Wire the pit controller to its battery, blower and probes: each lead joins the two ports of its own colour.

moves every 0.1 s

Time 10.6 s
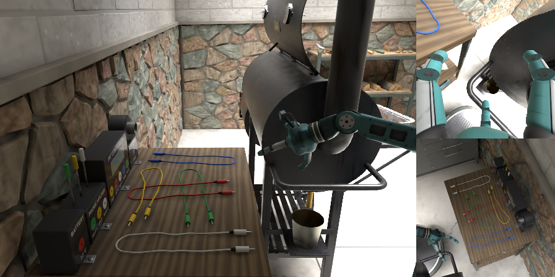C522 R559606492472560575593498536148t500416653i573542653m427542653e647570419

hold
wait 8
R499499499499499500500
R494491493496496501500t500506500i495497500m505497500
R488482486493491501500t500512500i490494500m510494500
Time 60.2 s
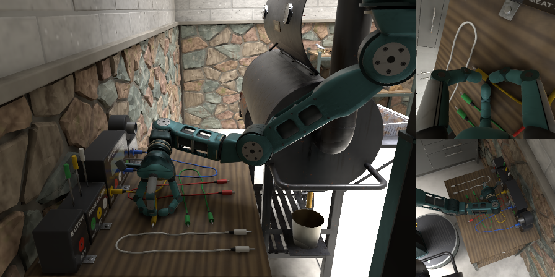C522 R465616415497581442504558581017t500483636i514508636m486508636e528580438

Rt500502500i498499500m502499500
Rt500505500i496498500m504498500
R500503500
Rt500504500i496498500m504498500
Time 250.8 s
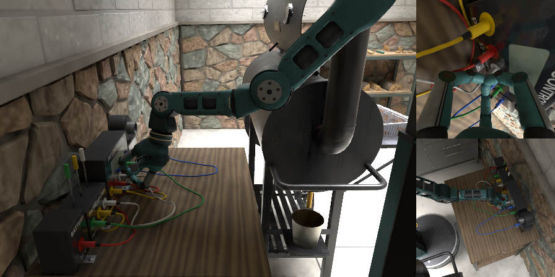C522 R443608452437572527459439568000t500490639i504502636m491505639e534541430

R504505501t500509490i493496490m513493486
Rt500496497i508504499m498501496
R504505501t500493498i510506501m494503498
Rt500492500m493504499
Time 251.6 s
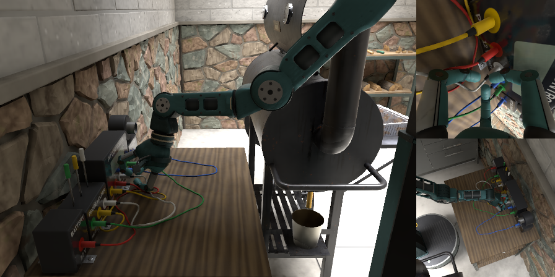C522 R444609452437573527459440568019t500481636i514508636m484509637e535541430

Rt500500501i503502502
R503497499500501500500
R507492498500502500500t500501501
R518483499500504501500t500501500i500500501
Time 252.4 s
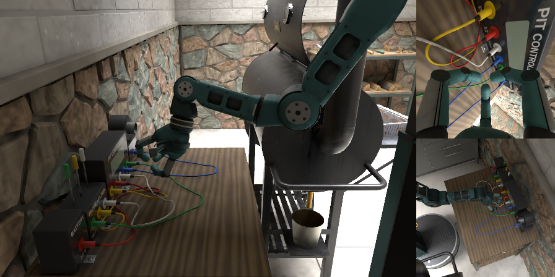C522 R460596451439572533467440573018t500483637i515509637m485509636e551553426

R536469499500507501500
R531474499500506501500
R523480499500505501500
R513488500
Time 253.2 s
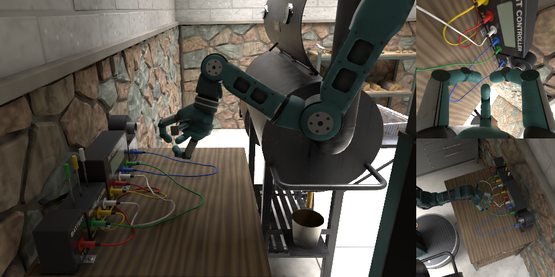C522 R474584451441571538475439576018t500483637i515509637m485509636e561557423

hold
hold
hold
hold
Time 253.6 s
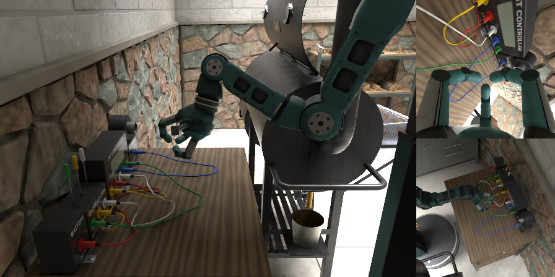C522 R474584451441571538475439576018t500483637i515509637m485509636e561557423

hold
hold
hold
hold
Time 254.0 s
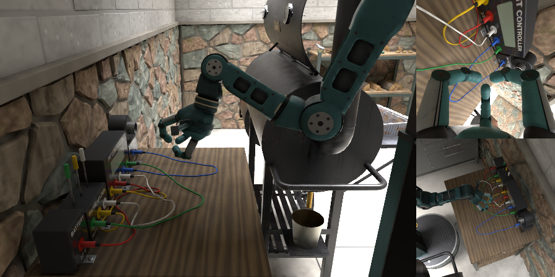C522 R474584451441571538475439576018t500483637i515509637m485509636e561557423

hold
hold
hold
hold
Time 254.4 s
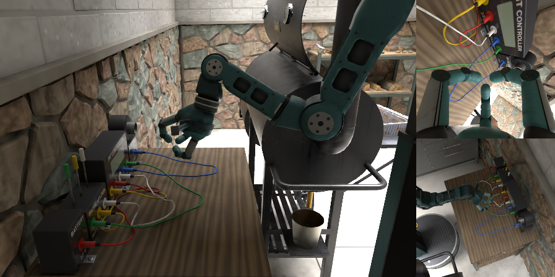C522 R474584451441571538475439576018t500483637i515509637m485509636e561557423

done
